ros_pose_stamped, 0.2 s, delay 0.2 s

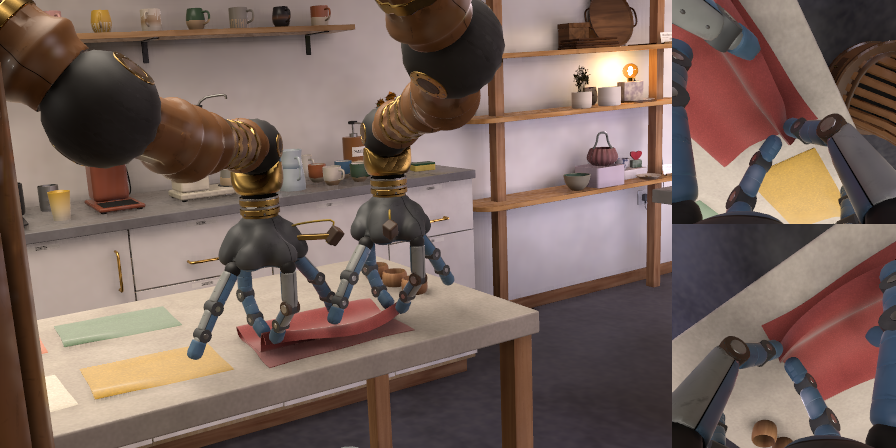R 788 -194 943, -1 0 -100, 53 85 0, 10, tips 0 -16 179, 132 0 169, 1 14 177, -135 0 166. L 623 -37 942, 0 0 -100, -53 -85 0, 10, tips 0 13 178, 128 0 171, 0 -17 176, -131 0 169. Camera -420 -484 1320, 94 30 -19, 29 -95 -6
right_pose: {position: {x: 0.7880, y: -0.1939, z: 0.9429}, orientation: {x: -0.275, y: -0.961, z: 0.001, w: 0.003}}
right_gripper: {position: 0.0101}
right_thumb: {thumb_x: 0.0000, thumb_y: -0.0157, thumb_z: 0.1791}
right_index: {index_x: 0.1317, index_y: 0.0000, index_z: 0.1687}
right_middle: {middle_x: 0.0005, middle_y: 0.0141, middle_z: 0.1771}
right_ring: {ring_x: -0.1355, ring_y: 0.0000, ring_z: 0.1662}
left_pose: {position: {x: 0.6233, y: -0.0365, z: 0.9420}, orientation: {x: 0.962, y: -0.274, z: 0.001, w: 0.000}}
left_gripper: {position: 0.0105}
left_thumb: {thumb_x: 0.0000, thumb_y: 0.0128, thumb_z: 0.1781}
left_index: {index_x: 0.1283, index_y: 0.0000, index_z: 0.1706}
left_middle: {middle_x: 0.0000, middle_y: -0.0173, middle_z: 0.1765}
left_ring: {ring_x: -0.1314, ring_y: 0.0000, ring_z: 0.1692}

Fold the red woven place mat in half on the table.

right_pose: {position: {x: 0.7739, y: -0.2078, z: 0.9521}, orientation: {x: -0.275, y: -0.961, z: 0.000, w: 0.003}}
right_gripper: {position: 0.0369}
right_thumb: {thumb_x: 0.0000, thumb_y: -0.0278, thumb_z: 0.1789}
right_index: {index_x: 0.1463, index_y: 0.0000, index_z: 0.1572}
right_middle: {middle_x: 0.0000, middle_y: 0.0281, middle_z: 0.1785}
right_ring: {ring_x: -0.1459, ring_y: 0.0000, ring_z: 0.1574}
left_pose: {position: {x: 0.6100, y: -0.0507, z: 0.9514}, orientation: {x: 0.962, y: -0.274, z: 0.001, w: 0.000}}
left_gripper: {position: 0.0365}
left_thumb: {thumb_x: 0.0000, thumb_y: 0.0282, thumb_z: 0.1787}
left_index: {index_x: 0.1456, index_y: 0.0000, index_z: 0.1575}
left_middle: {middle_x: 0.0000, middle_y: -0.0280, middle_z: 0.1788}
left_ring: {ring_x: -0.1449, ring_y: 0.0000, ring_z: 0.1584}
